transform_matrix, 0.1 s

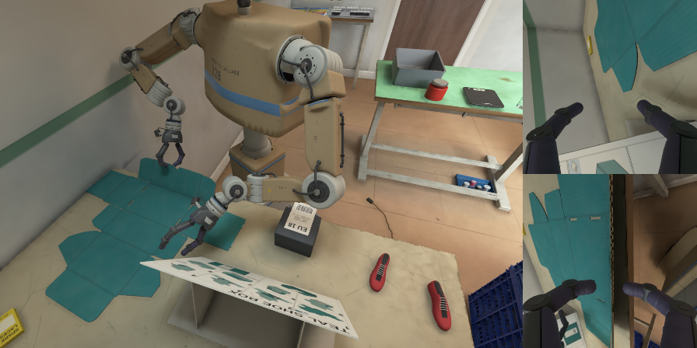R 330 -139 75, 50 32 -81, -77 -27 -58, 32, tips 0 -25 130, 0 24 130. L 487 208 100, 90 -7 -42, -42 3 -91, 74, tips 0 46 146, 0 -45 146. Base. Camera 527 646 735, -46 -54 -70, -74 67 -3
right matrix: 0.401 -0.768 0.500 0.330 -0.910 -0.269 0.316 -0.139 -0.108 -0.581 -0.807 0.075; gripper: 0.032; thumb: 0.000 -0.025 0.130; index: 0.000 0.024 0.130
left matrix: -0.073 -0.423 0.903 0.487 -0.997 0.029 -0.067 0.208 0.002 -0.906 -0.423 0.100; gripper: 0.074; thumb: 0.000 0.046 0.146; index: 0.000 -0.045 0.146
base: 0.000 0.000 0.000

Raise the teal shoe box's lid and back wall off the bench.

right matrix: 0.403 -0.755 0.517 0.339 -0.909 -0.264 0.322 -0.136 -0.107 -0.600 -0.793 0.062; index: 0.000 0.025 0.131
left matrix: -0.072 -0.420 0.905 0.487 -0.997 0.029 -0.066 0.208 0.002 -0.907 -0.421 0.100; thumb: 0.000 0.045 0.146
